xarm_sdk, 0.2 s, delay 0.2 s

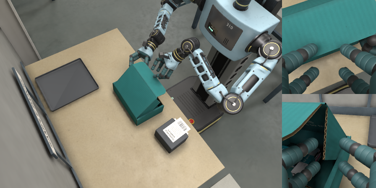R 508 -151 122, 91 36 -20, 36 -93 -7, 26, tips 19 -22 130, 19 21 130, -19 21 131, -19 -20 131. L 453 -37 178, 54 -23 -81, -40 -92 -1, 28, tips 19 22 131, 19 -22 131, -19 -22 131, -19 22 131. Base. Camera 922 434 1133, -31 -38 -87, -83 56 5
right.set_servo_cartesian([508.0, -151.3, 122.0, -161.1, -77.9, 2.5])
right.set_gripper_position(200)
right.move_thumb(18.7, -21.5, 130.4)
right.move_index(18.6, 21.0, 130.3)
right.move_middle(-18.6, 21.0, 130.6)
right.move_ring(-18.6, -20.4, 130.6)
left.set_servo_cartesian([452.8, -36.6, 178.4, -179.6, -36.0, -23.9])
left.set_gripper_position(212)
left.move_thumb(18.6, 21.8, 130.8)
left.move_index(18.6, -22.3, 131.4)
left.move_middle(-18.6, -21.9, 130.8)
left.move_ring(-18.6, 22.1, 130.7)
base.move(0.0, 0.0, 0.0)

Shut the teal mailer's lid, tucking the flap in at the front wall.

right.set_servo_cartesian([515.4, -196.7, 130.1, -169.1, -62.3, 22.6])
right.set_gripper_position(210)
right.move_thumb(18.7, -22.5, 131.3)
right.move_index(18.6, 21.8, 131.2)
right.move_middle(-18.6, 21.6, 131.6)
right.move_ring(-18.6, -21.9, 131.4)
left.set_servo_cartesian([452.0, -38.0, 175.9, -179.6, -36.0, -23.8])
left.set_gripper_position(229)
left.move_thumb(18.6, 21.9, 130.9)
left.move_index(18.6, -24.4, 131.9)
left.move_middle(-18.6, -21.9, 130.6)
left.move_ring(-18.6, 22.3, 130.8)
base.move(0.2, -0.1, 0.0)
